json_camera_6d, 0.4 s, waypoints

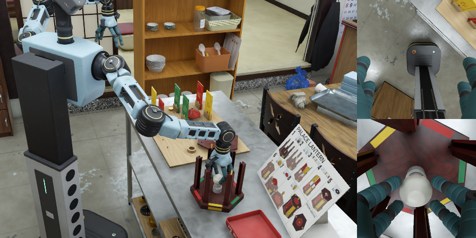R 168 240 1608, -5 86 52, -70 -40 59, 36, tips 19 -26 131, 19 26 131, -19 26 131, -19 -26 131. L -354 -396 1954, -5 86 51, 87 29 -40, 112, tips 19 66 131, 19 -66 131, -19 -66 131, -19 66 131. Base. Camera 1126, 5 -86 -52
{"right": {"position": [0.168, 0.240, 1.608], "rotation": [-0.713, 0.332, -0.618, -0.700, -0.397, 0.594], "gripper": 0.036, "thumb": [0.019, -0.026, 0.131], "index": [0.019, 0.026, 0.131], "middle": [-0.019, 0.026, 0.131], "ring": [-0.019, -0.026, 0.131]}, "left": {"position": [-0.354, -0.396, 1.954], "rotation": [0.489, -0.428, 0.760, 0.871, 0.289, -0.398], "gripper": 0.112, "thumb": [0.019, 0.066, 0.131], "index": [0.019, -0.066, 0.131], "middle": [-0.019, -0.066, 0.131], "ring": [-0.019, 0.066, 0.131]}, "base": [0.000, 0.000, 0.000]}

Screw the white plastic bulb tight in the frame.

{"right": {"position": [0.169, 0.241, 1.608], "rotation": [0.230, 0.510, -0.829, -0.972, 0.084, -0.218], "gripper": 0.037, "thumb": [0.019, -0.026, 0.131], "index": [0.019, 0.027, 0.131], "middle": [-0.019, 0.026, 0.131], "ring": [-0.019, -0.026, 0.131]}, "left": {"position": [-0.354, -0.396, 1.954], "rotation": [0.489, -0.430, 0.759, 0.871, 0.288, -0.398], "gripper": 0.112, "thumb": [0.019, 0.066, 0.131], "index": [0.019, -0.066, 0.131], "middle": [-0.019, -0.066, 0.131], "ring": [-0.019, 0.066, 0.131]}, "base": [0.000, 0.000, 0.000]}
